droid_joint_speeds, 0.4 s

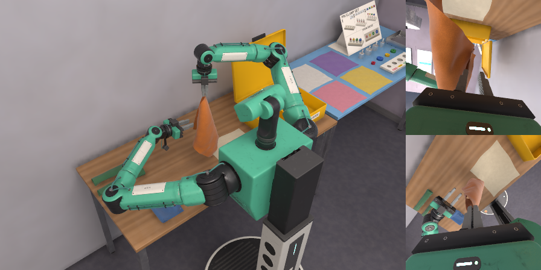R joints 119 23 -84 96 118 -104 -66, 494 -40 448, 0 -1 -100, -58 -82 1, 2. L joints 66 47 -72 109 139 -34 -66, 546 21 261, 0 -99 -17, 100 0 1, 26. Torso joints 620. Base. Camera -674 847 1519, 59 -44 -67, -61 -79 -1

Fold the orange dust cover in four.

[0.00, 0.00, 0.00, -0.01, 0.00, 0.00, 0.00, 1.00, 0.07, -0.13, -0.10, -0.02, -0.08, 0.13, 0.08, 0.77, -0.003, 0.000, 0.000, 0.000]
